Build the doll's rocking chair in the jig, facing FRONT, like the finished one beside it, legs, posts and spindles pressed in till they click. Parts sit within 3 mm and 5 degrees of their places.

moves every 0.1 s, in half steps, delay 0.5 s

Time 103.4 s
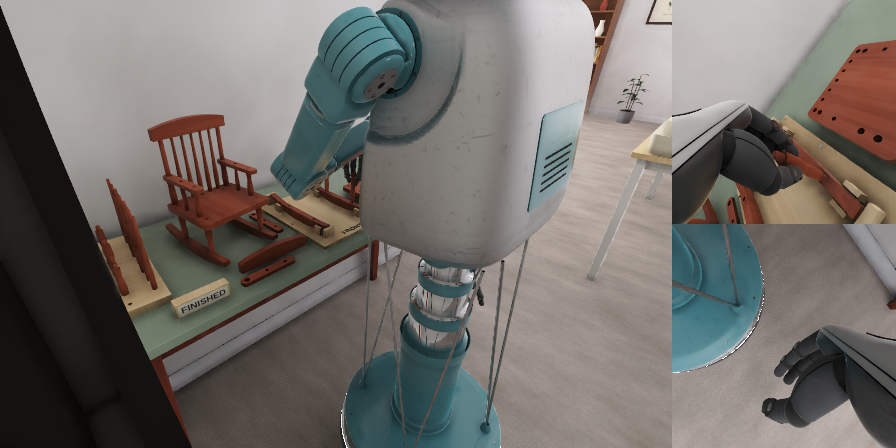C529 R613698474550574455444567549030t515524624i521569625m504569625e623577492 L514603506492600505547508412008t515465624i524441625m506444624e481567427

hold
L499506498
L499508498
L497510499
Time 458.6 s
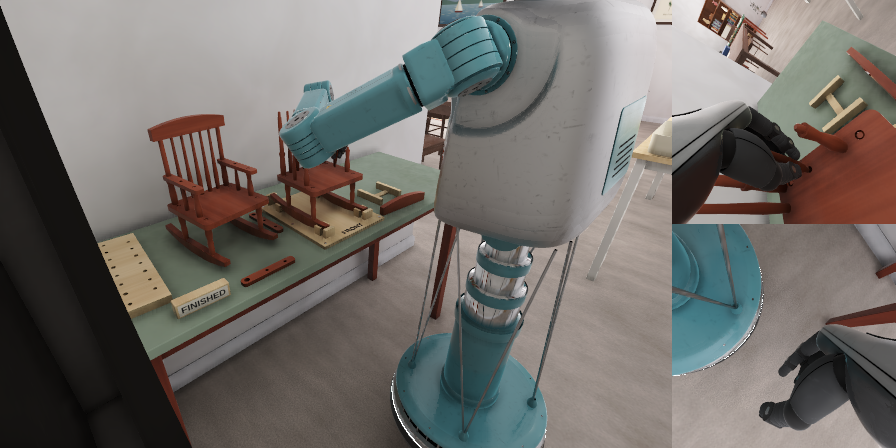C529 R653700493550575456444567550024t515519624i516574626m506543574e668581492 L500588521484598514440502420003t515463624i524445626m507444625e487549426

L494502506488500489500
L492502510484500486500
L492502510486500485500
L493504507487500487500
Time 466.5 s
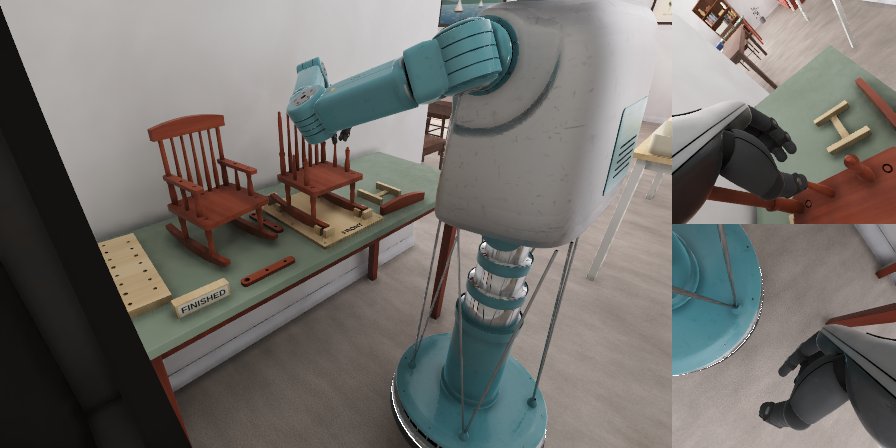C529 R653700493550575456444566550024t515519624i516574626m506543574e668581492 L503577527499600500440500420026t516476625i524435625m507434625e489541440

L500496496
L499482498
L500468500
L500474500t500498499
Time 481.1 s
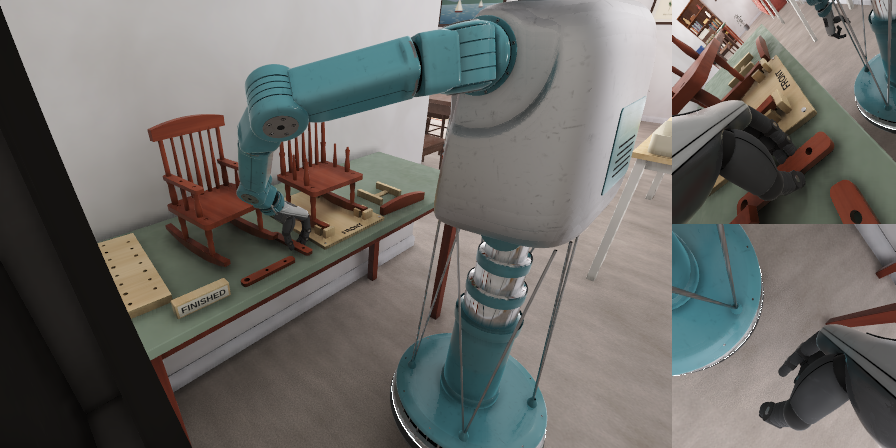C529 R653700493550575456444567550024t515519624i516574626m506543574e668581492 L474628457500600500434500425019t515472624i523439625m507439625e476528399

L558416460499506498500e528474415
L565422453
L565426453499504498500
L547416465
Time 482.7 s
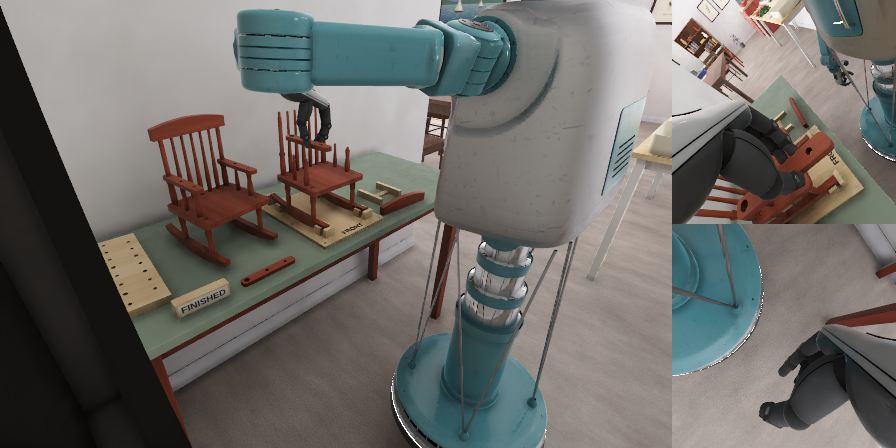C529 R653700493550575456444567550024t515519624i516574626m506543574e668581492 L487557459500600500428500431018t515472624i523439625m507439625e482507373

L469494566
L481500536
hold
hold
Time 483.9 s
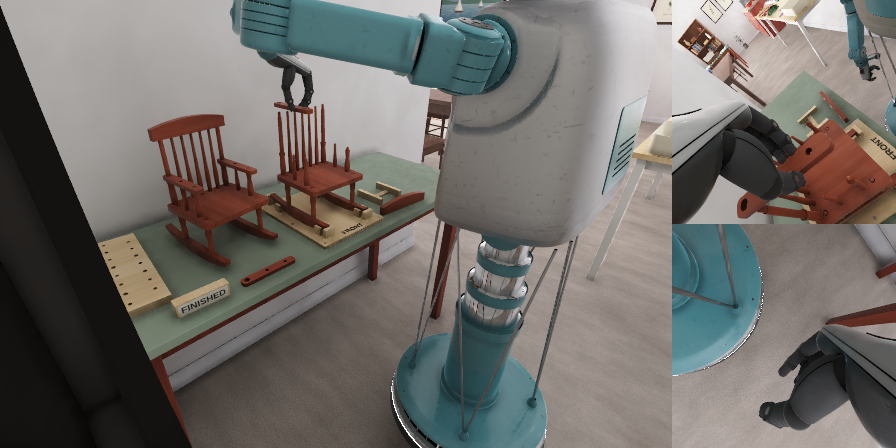C529 R653700493550575456444567550024t515519624i516574626m506543574e668581492 L476546490500600501427501432018t515472624i523439625m507439625e476498408

L498514501
L498510501
L502508499
L502506496
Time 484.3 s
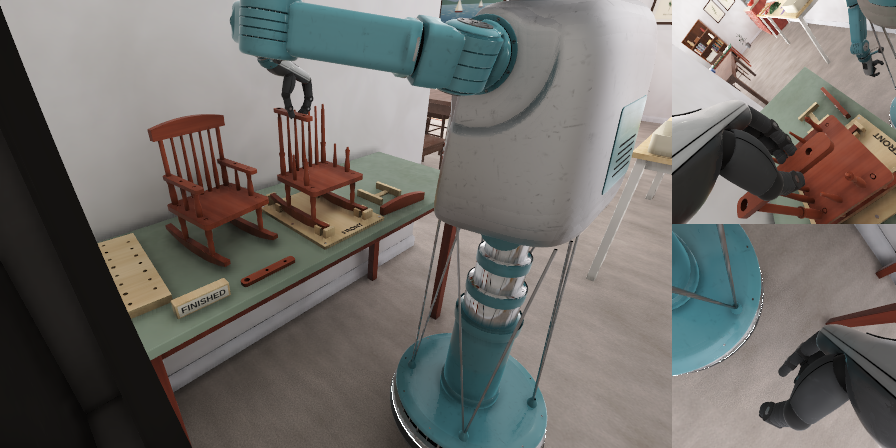C529 R653700493550575456444567550024t515519624i516574626m506543574e668581492 L476551490499600503428501431018t515472624i523439625m507439625e475500406

L501506497
L500508500
L498512501
L500512500
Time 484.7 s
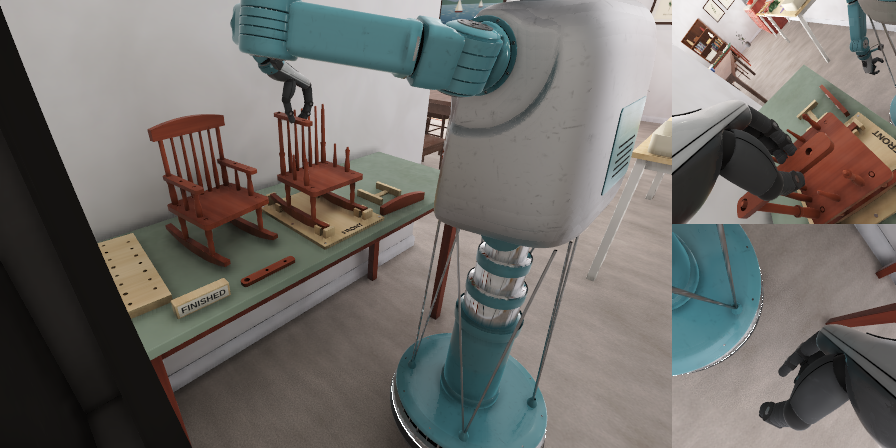C529 R653700493550575456444567550024t515519624i516574626m506543574e668581492 L475553490499600503428501431018t515472624i523439625m507439625e475500407

L500506500
hold
hold
L500524500499500498500
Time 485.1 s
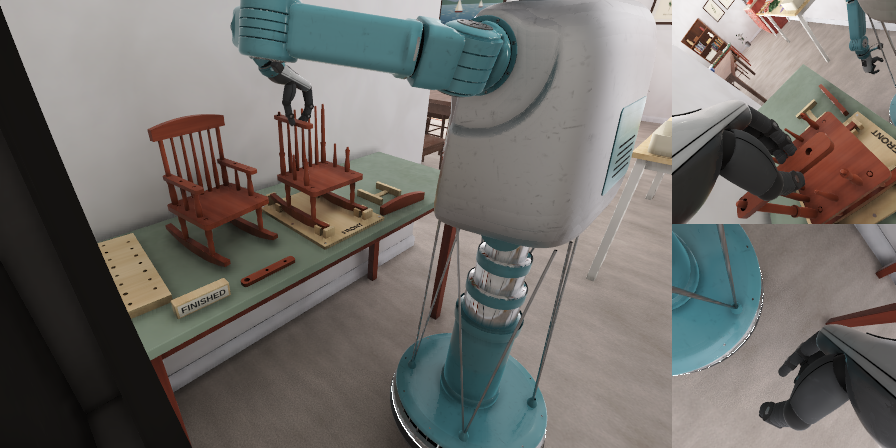C529 R653700493550575456444567550024t515519624i516574626m506543574e668581492 L476555490499600503428501431018t515472624i523439625m507439625e475501406

L500550500
L500564500
L500562500
L501558502
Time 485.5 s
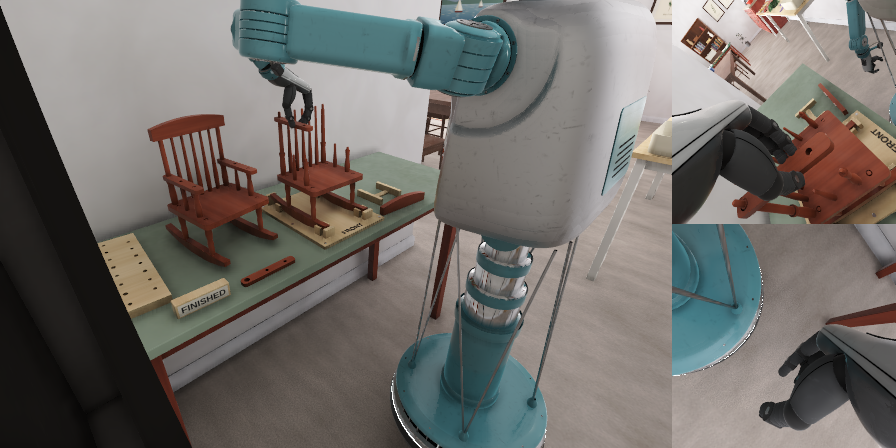C529 R653700493550575456444567550024t515519624i516574626m506543574e668581492 L475556490499600503428501431018t515472624i523439625m507439625e475502406

L503552501
L502534499
hold
hold
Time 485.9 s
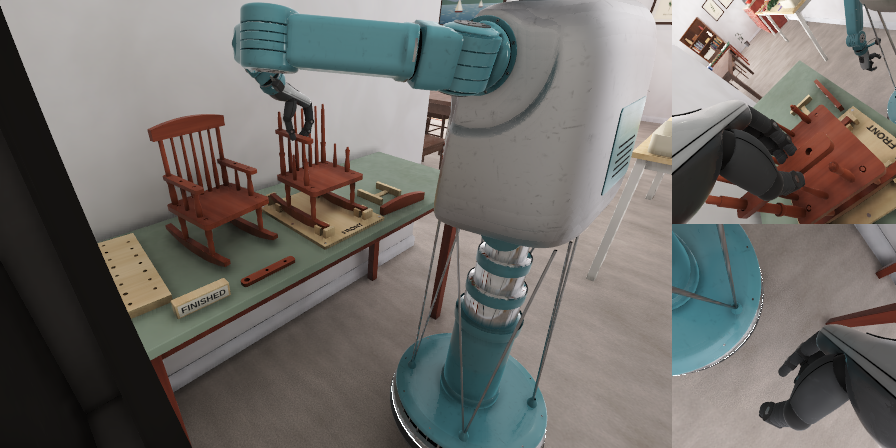C529 R653700493550575456444567550024t515519624i516574626m506543574e668581492 L476566490500600502428502431018t515472624i523439625m507439625e475505407

hold
L500502500500498500500
hold
L500504500
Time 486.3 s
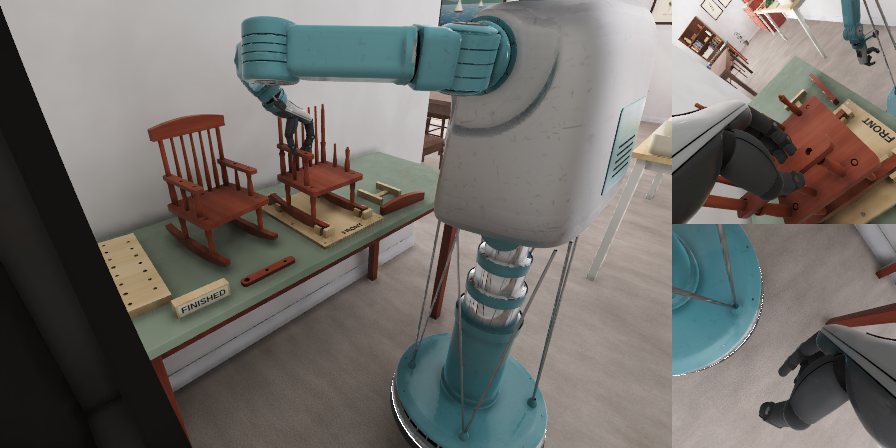C529 R653700493550575456444567550024t515519624i516574626m506543574e668581492 L476575490500600503428502431018t515472624i523439625m507439625e474510408

L498504501
L498506501
L500504500
L501502502
hold
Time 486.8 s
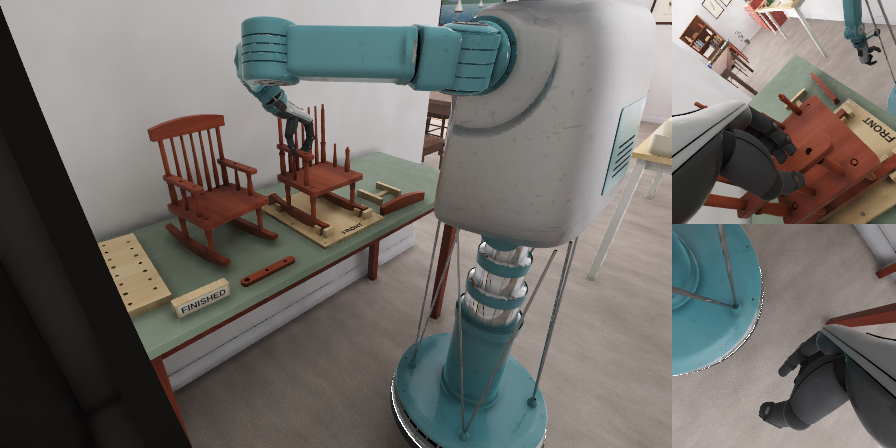C529 R653700493550575456444567550024t515519624i516574626m506543574e668581492 L476575490500600503429502430018t515472624i523439625m507439625e474510408

L501502502
L500504500
L500506500
L499506498
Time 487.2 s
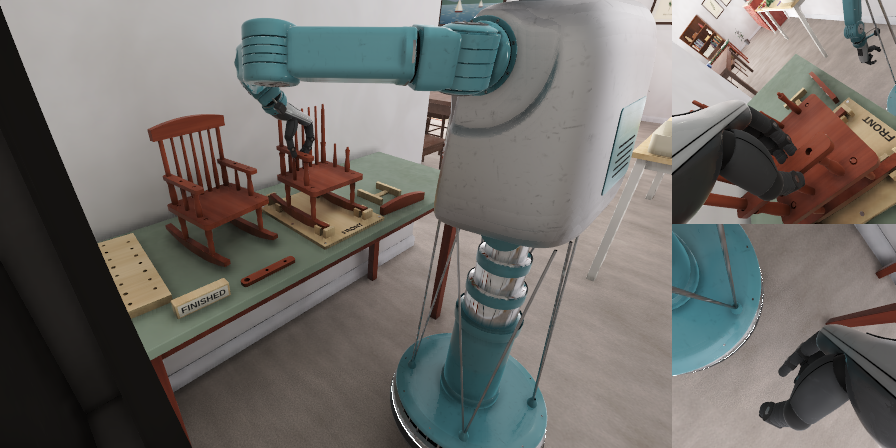C529 R653700493550575456444567550024t515519624i516574626m506543574e668581492 L476576490500600503429502430018t515472624i523439625m507439625e474511408

hold
L500502500
hold
hold
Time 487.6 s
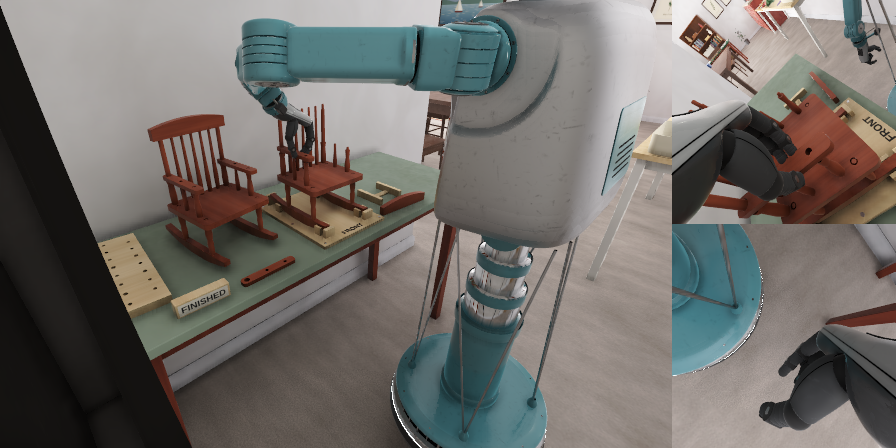C529 R653700493550575456444567550024t515519624i516574626m506543574e668581492 L476577490500600503429502430018t515472624i523439625m507439625e474511409

hold
L500502500
L500506500
L500506500
L500504500
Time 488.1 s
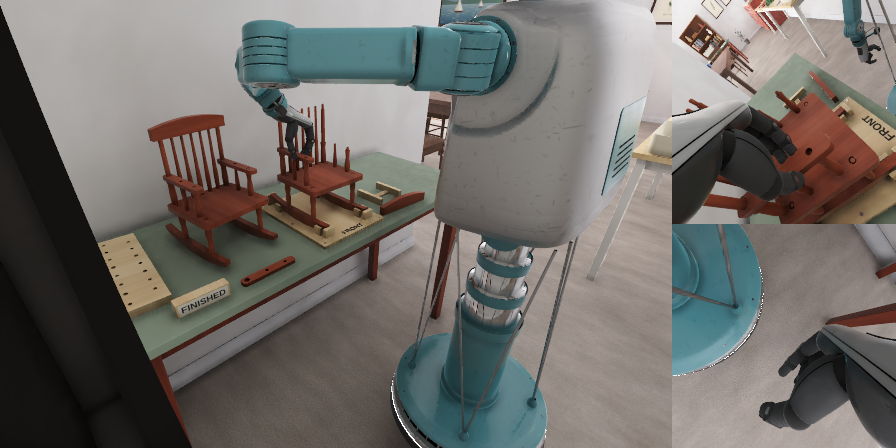C529 R653700493550575456444567550024t515519624i516574626m506543574e668581492 L476578490500600503429502430018t515472624i523439625m507439625e474511409

hold
Lt502479494i499510497m499511496
hold
hold
Lt501489498i499505499m499506498
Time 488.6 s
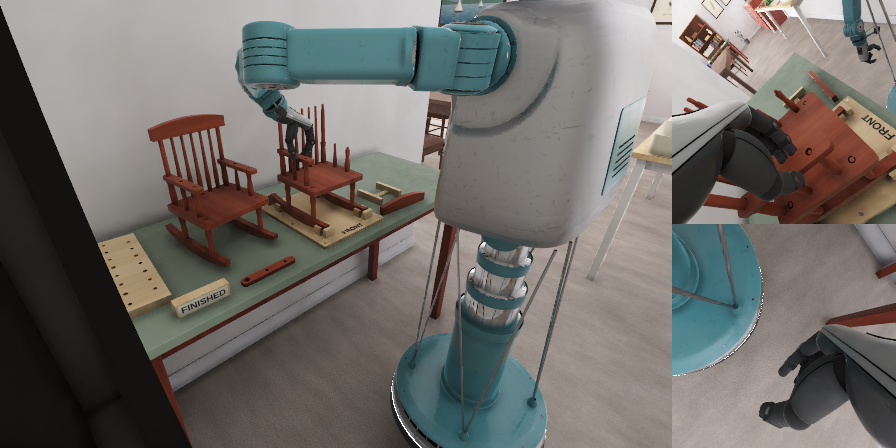C529 R653700493550575456444567550024t515519624i516574626m506543574e668581492 L476579490500600503429502430018t515472624i523439625m507439625e474512409

Lt500499500i499500500m500500499
Lt500501500i500499500m500499500
Lt500501500i500498500m501498500
Lt500502500i500498500m500498500
Lt500502500i500497500m500497500
Lt500507500i500491500m500491500
Lt501504500
hold
Lt501499500
hold
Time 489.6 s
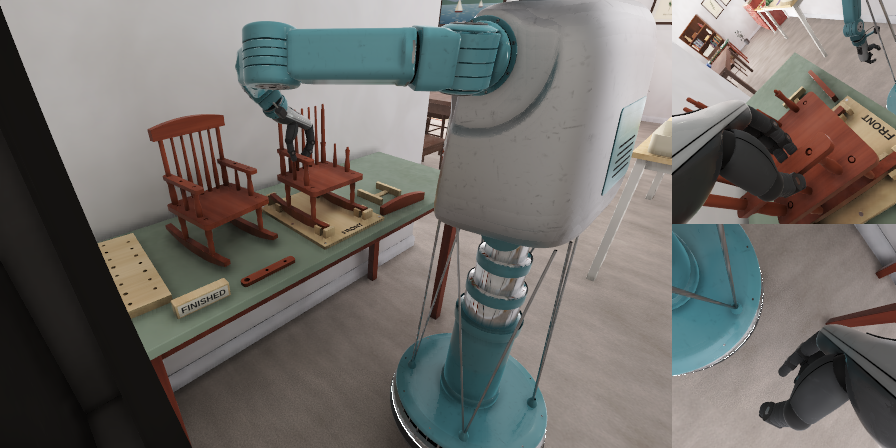C529 R653700493550575456444567550024t515519624i516574626m506543574e668581492 L476579490500600503429502430023t514475625i524437626m507436626e474512409

hold
L500486500
L500462500
L500444500
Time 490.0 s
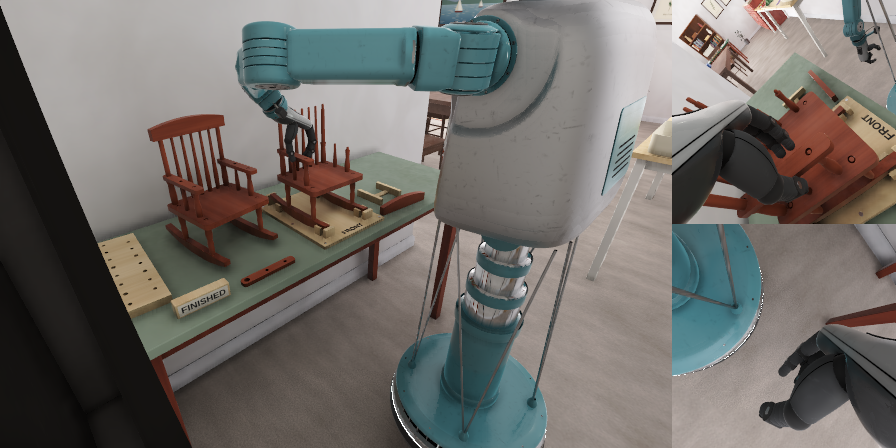C529 R653700493550575456444567550024t515519624i516574626m506543574e668581492 L476579490500600503429502430036t515480625i524428626m507428626e474512409

L500442500
L500456500
L500478500
hold
hold
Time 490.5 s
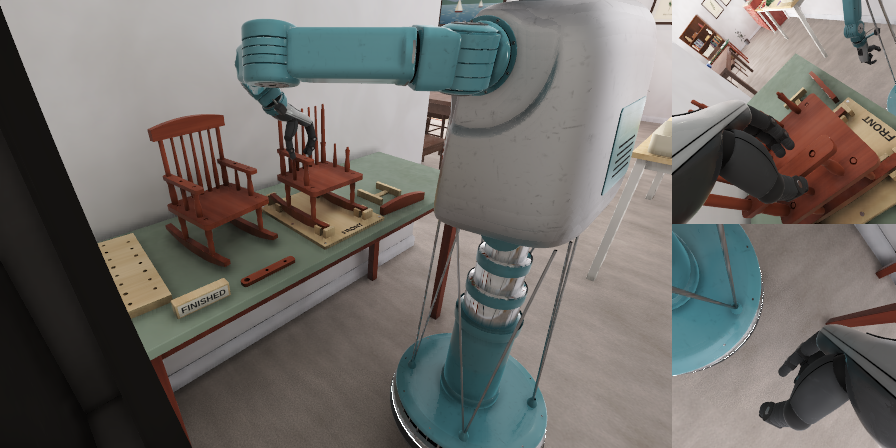C529 R653700493550575456444567550024t515519624i516574626m506543574e668581492 L476575490500600503429502430036t515479625i524428626m507427626e474510408

hold
Le498514501
Le498532497
Le500542496
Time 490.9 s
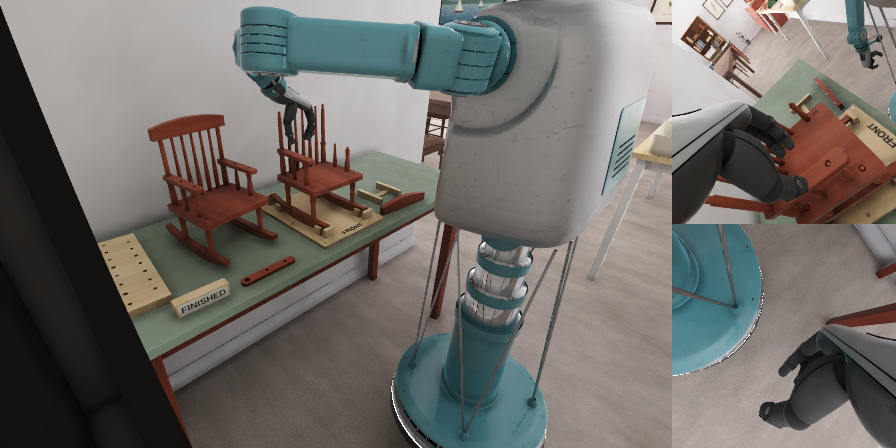C529 R653700493550575456444567550024t515519624i516574626m506543574e668581492 L476566490499600503429502430036t515479625i524428626m507427626e475506407

L500500500e501544497
Le502544499
Le502546503
Le505546504
Le506546506
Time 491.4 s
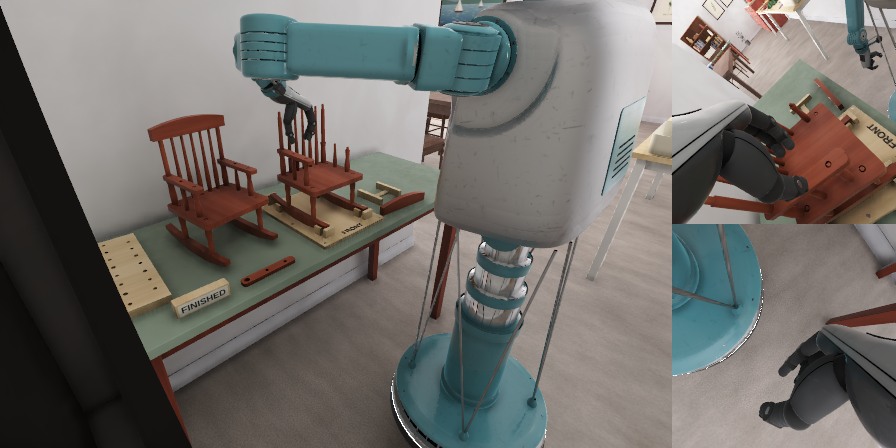C529 R653700493550575456444567550024t515519624i516574626m506543574e669581492 L476566490500600503428501430036t515479625i524428626m507427626e474510407

Le507546507
Le509546511
Le511546514
Le514548517
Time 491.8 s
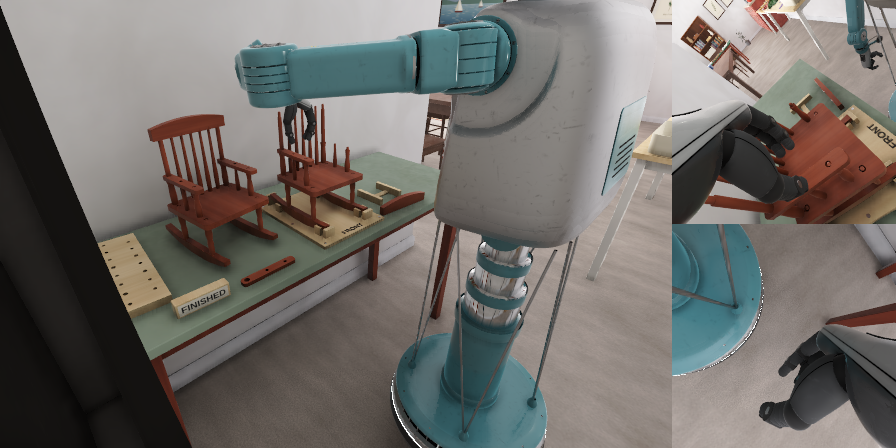C529 R653700493550575456444567550024t515519624i516574626m506543574e668581492 L476566490500600503429502430036t515479625i524428626m507427626e475519406

L500502500e515548519
Le518548524
L500500500498500501500e520548527
L502500499e522546531
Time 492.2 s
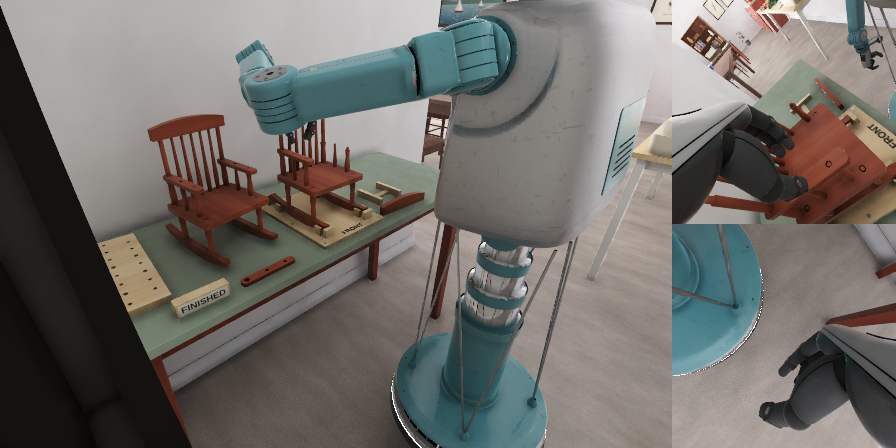C529 R653700493550575456444567550024t515519624i516574626m506543574e668581492 L476566490500600503429502430036t515479625i524428626m507427626e476529408

Le525544534
Le528542536
Le530538543
L497504488500494500500t500501500i500499500
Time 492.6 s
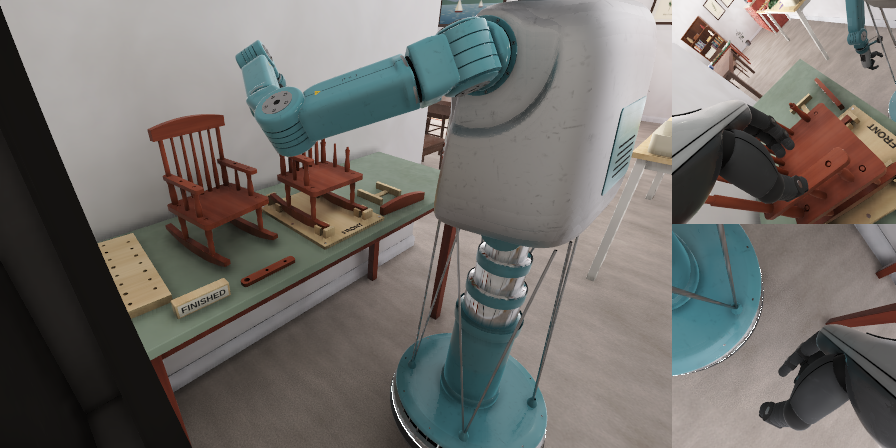C529 R653700493550575456444567550024t515519624i516574626m506543574e668581492 L476566490500600503429502430036t515479625i524428626m507427626e480539411

L490510463500484500500
L487514439498474501500
L491518427497468499500e514532419
L498524423499464498500
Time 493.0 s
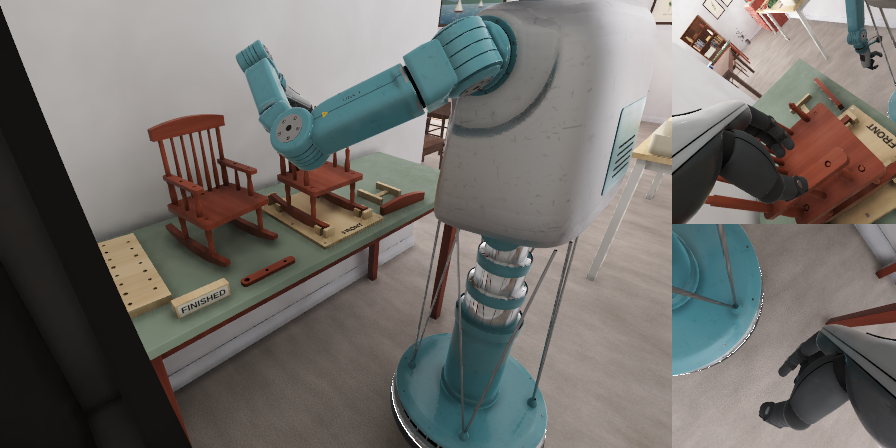C529 R653700493550575456444567550024t515519624i516574626m506543574e668581492 L476566490499600502429501430036t515479625i524428626m507427626e485548418

L504530421499464498500
L510532424500464500500
L516536430498462501500
L520538432497462499500e555528416
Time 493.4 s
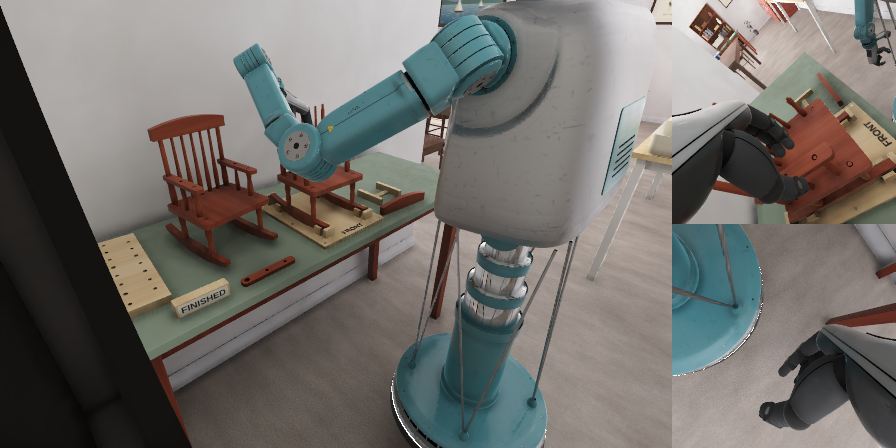C529 R653700493550575456444567550024t515519624i516574626m506543574e668581492 L474568483499600502437501423037t515479625i524427626m507427626e488554413

L520540432499464498500e565528424
L517546434499464498500
L512550437499462498500
L505554445500462500500
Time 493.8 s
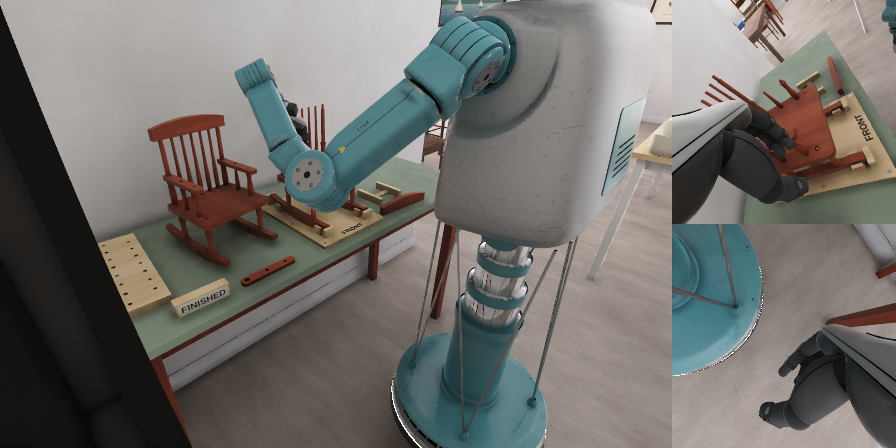C529 R653700493550575456444567550024t515519624i516574626m506543574e668581492 L474574467499600502459501409037t515479625i524427626m507427626e494561393

L493558449498462501500
L486558457497464499500
L483554466497464499500
L482550471498462501500
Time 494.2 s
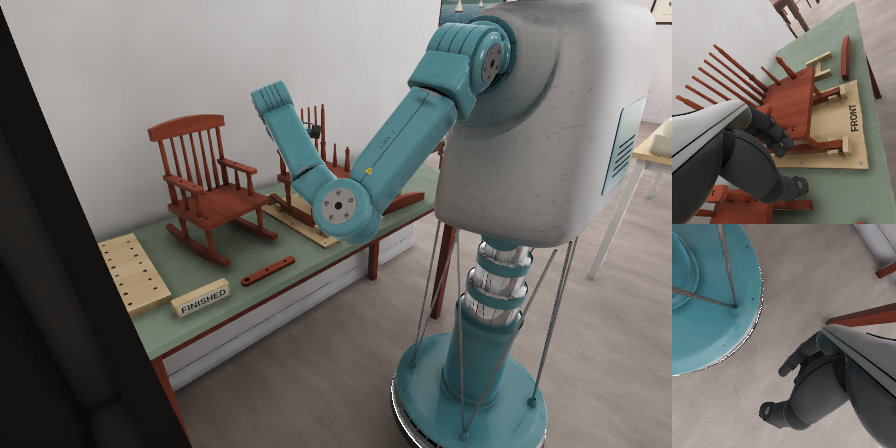C529 R653700493550575456444567550024t515519624i516574626m506543574e668581492 L478582452499600501486501401037t515479625i524427626m507427626e507567376

L479544475500462500500
L477540479500462500500
L475540483500462500500
L470542484500464500500
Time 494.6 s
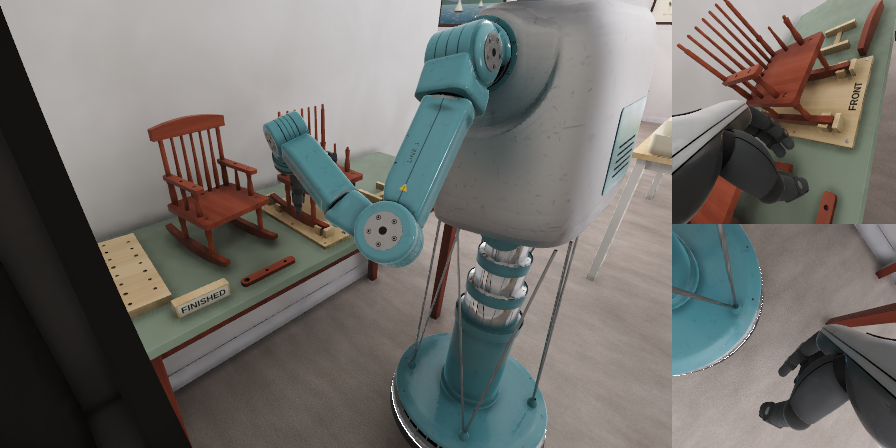C529 R653700493550575456444567550024t515519624i516574626m506543574e668581492 L478594442499600500514500401037t515479625i524427626m507427626e523571368

L467542486498464501500e528530544
L465536490498466501500e527534561
L470530493500472500500e522530564
L479520497500482500500e514520548
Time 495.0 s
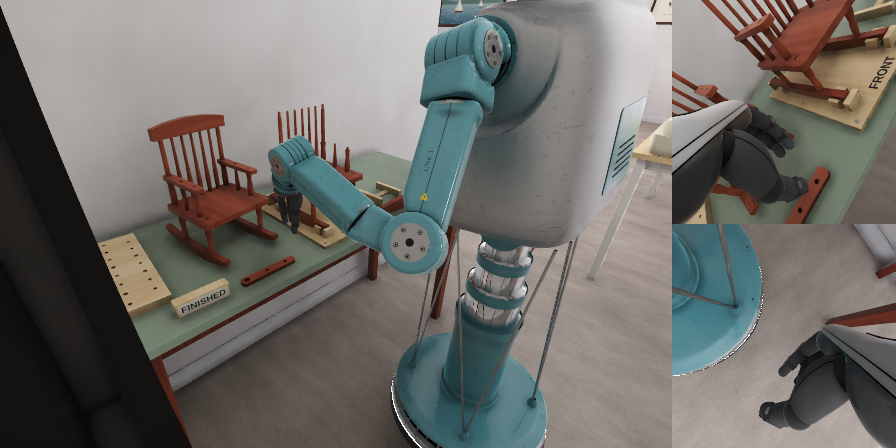C529 R653700493550575456444567550024t515519624i516574626m506543574e668581492 L473604436500600500540500408037t515479625i524427626m507427626e532575368

L492510498
L497502499498498501500
hold
hold
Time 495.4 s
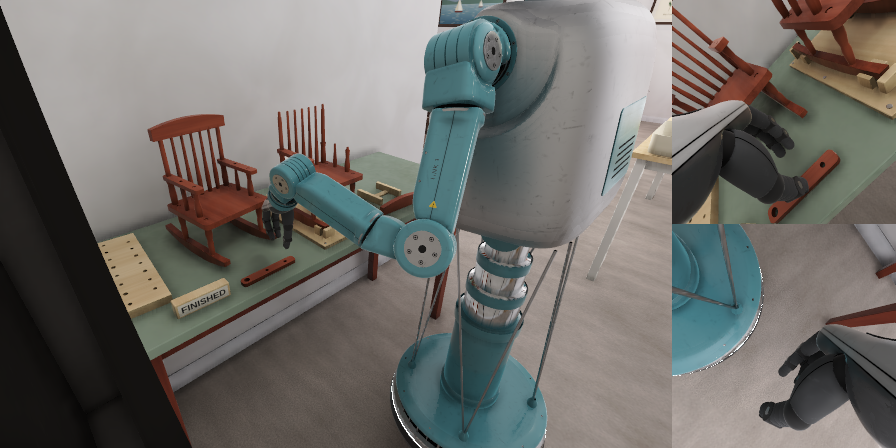C529 R653700493550575456444567550024t515519624i516574626m506543574e668581492 L466612433500600499563500422037t515479625i524427626m507427626e538581377

L499520503
L498542504
L499552503
L499550503503498501500
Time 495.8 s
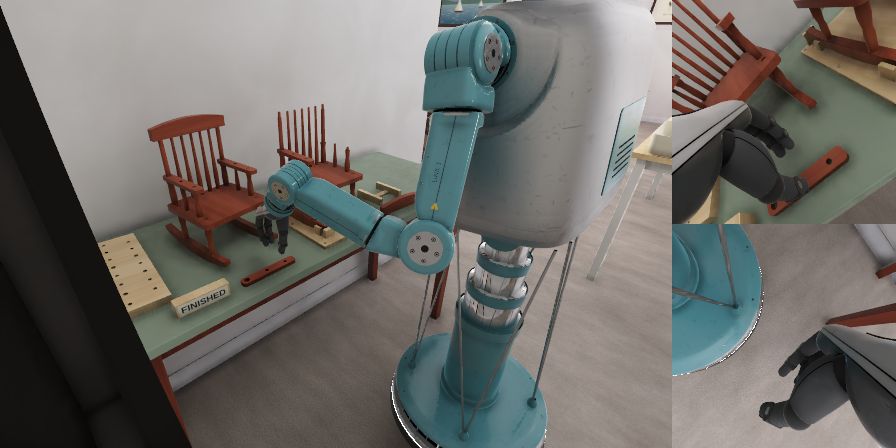C529 R653700493550575456444567550024t515519624i516574626m506543574e668581492 L463615432500600499569499428037t515479625i524427626m507427626e540583383

L498550501
L500546500500500500500
L500528500
hold
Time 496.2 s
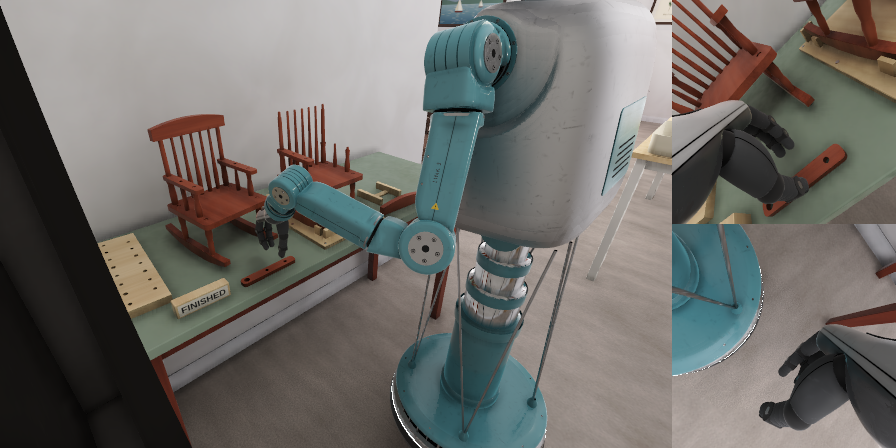C529 R653700493550575456444567550024t515519624i516574626m506543574e668581492 L463619433500600499569499428037t515479625i524427626m507427626e541584384

Lm499499500
Lt500495500i500504500m499503500
Lt500493500i500506500m500505500
Li500506500m500505500
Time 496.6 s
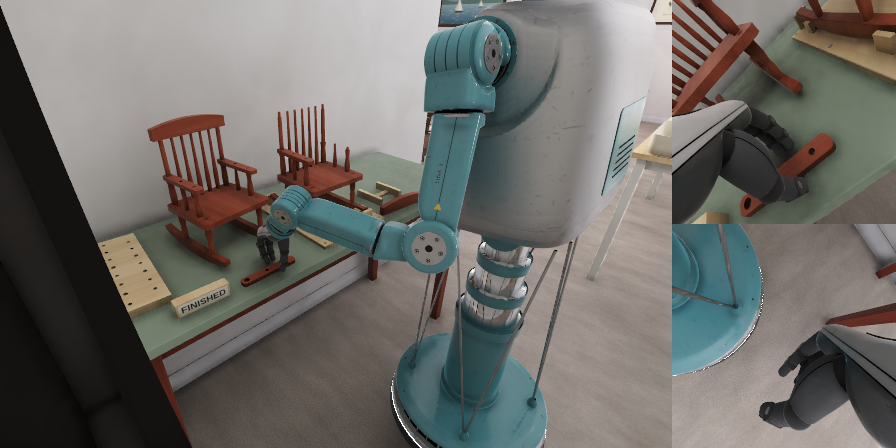C529 R653700493550575456444567550024t515519624i516574626m506543574e668581492 L463630433500600500569500428037t515479625i524427626m507427626e543584385

L500504500t500492500i500506500m500505500
Lt500492499i500506500m500505500
Lt500492499i500506500m500505500
Lt500491499i500507500m500505500
